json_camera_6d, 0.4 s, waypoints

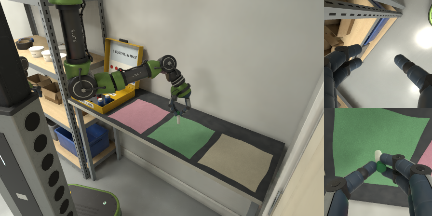R 81 20 1021, -2 84 54, -94 -19 27, 4, tips 0 -10 145, 12 11 147, -12 11 147. L -694 -42 1211, 2 48 88, -7 88 -48, 50, tips 0 34 145, 12 -32 147, -12 -32 147. Base. Camera 718, 2 -84 -54
{"right": {"position": [0.081, 0.020, 1.021], "rotation": [-0.331, 0.503, -0.798, -0.944, -0.191, 0.271], "gripper": 0.004, "thumb": [0.000, -0.010, 0.145], "index": [0.012, 0.011, 0.147], "middle": [-0.012, 0.011, 0.147]}, "left": {"position": [-0.694, -0.042, 1.211], "rotation": [0.997, 0.054, -0.048, -0.070, 0.877, -0.475], "gripper": 0.050, "thumb": [0.000, 0.034, 0.145], "index": [0.012, -0.032, 0.147], "middle": [-0.012, -0.032, 0.147]}, "base": [0.000, 0.000, 0.000]}

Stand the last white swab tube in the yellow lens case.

{"right": {"position": [-0.021, -0.065, 1.133], "rotation": [0.004, 0.543, -0.839, -1.000, -0.012, -0.012], "gripper": 0.000, "thumb": [0.000, -0.003, 0.143], "index": [0.012, 0.005, 0.145], "middle": [-0.012, 0.006, 0.145]}, "left": {"position": [-0.694, -0.042, 1.211], "rotation": [0.997, 0.053, -0.048, -0.070, 0.877, -0.475], "gripper": 0.050, "thumb": [0.000, 0.034, 0.145], "index": [0.012, -0.033, 0.147], "middle": [-0.012, -0.033, 0.147]}, "base": [0.000, 0.000, 0.000]}
